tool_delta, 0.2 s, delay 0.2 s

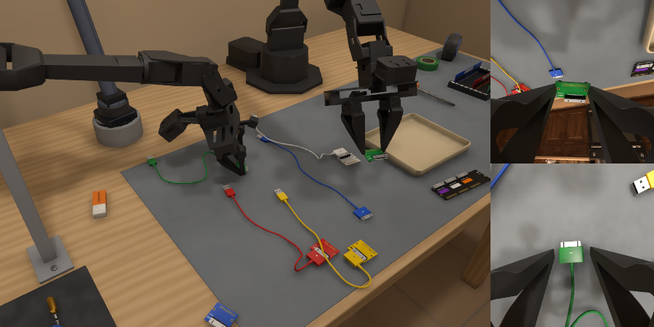R -16 484 630, 26 96 2, 3 1 -100, 39. L 216 404 574, 10 86 -49, 98 -1 19, 34. Camera 498, 0 61 79, 100 1 0

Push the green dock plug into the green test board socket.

R500500500500500500501 L510486488514500524490
